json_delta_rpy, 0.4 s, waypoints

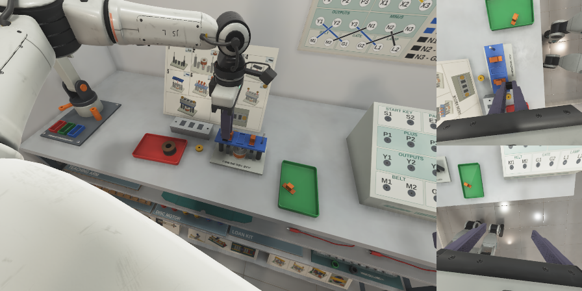R 350 -267 254, 0 0 -100, 0 -100 0, 128. L 488 206 144, 1 0 -100, -97 -23 -1, 17. Base. Head 29 49. Camera 138 38 532, 57 32 -76, 49 -87 0

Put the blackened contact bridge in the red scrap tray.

{"right": {"position": {"x": -0.1, "y": 0.3, "z": 0.2}, "rotation": {"roll": -0.1, "pitch": 0.0, "yaw": 0.0}}, "left": {"position": {"x": -70.9, "y": 117.9, "z": -41.1}, "rotation": {"roll": 0.0, "pitch": 0.4, "yaw": 0.0}, "grip": 0.00}, "base": {"forward": -0.2, "left": 0.0, "turn_left": 0.0}, "head": {"pan": -0.1, "tilt": 0.0}}
